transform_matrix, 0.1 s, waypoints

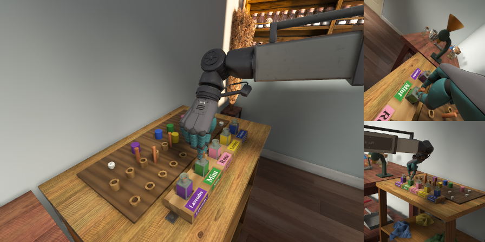R 640 104 95, -2 1 -100, -1 100 1, 0, tips 15 39 122, 16 63 122, 7 32 70, -7 29 65, -17 31 56. Camera 498 428 367, 47 -75 -46, -85 -52 -2
matrix: -1.000 -0.012 -0.019 0.640 -0.012 1.000 0.014 0.104 0.019 0.014 -1.000 0.095; gripper: 0.000; thumb: 0.015 0.039 0.122; index: 0.016 0.063 0.122; middle: 0.007 0.032 0.070; ring: -0.007 0.029 0.065; little: -0.017 0.031 0.056

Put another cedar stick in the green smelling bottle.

matrix: -1.000 -0.002 -0.020 0.640 -0.003 1.000 0.014 0.104 0.020 0.014 -1.000 0.095; thumb: 0.015 0.036 0.122; index: 0.015 0.065 0.123; middle: 0.007 0.032 0.071; ring: -0.008 0.029 0.065; little: -0.016 0.030 0.058
